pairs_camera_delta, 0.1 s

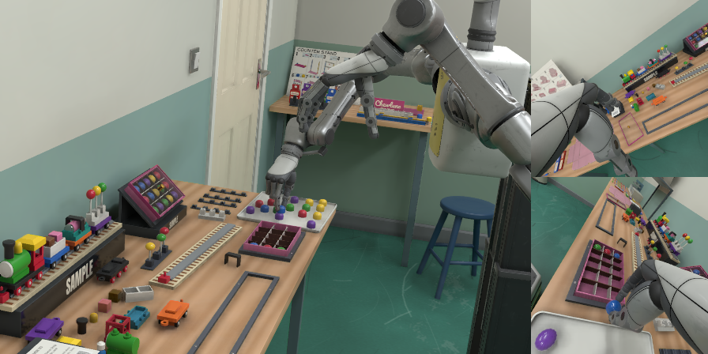R 46 83 2297, -7 96 29, -55 20 -81, 9, tips 16 33 134, 17 69 135, 7 48 70, -11 45 62. L 132 -89 1386, -8 95 29, 99 12 -11, 104, tips 9 10 133, 25 -112 135, 6 -113 135, -11 -113 131. Base. Camera 802, 8 -96 -28

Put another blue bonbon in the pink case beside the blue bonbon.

R: position x=-20 y=+12 z=-45 rotation rx=-1.1 ry=+6.8 rz=+3.1 grip=-9 thumb thumb_x=+1 thumb_y=+6 thumb_z=-2 index index_x=+1 index_y=-6 index_z=-2 middle middle_x=+0 middle_y=+0 middle_z=+0 ring ring_x=+0 ring_y=-1 ring_z=+0 | L: position x=+2 y=-1 z=+1 rotation rx=-0.1 ry=+0.0 rz=+0.1 | base forward=+0 left=+0 turn_left=+0.0
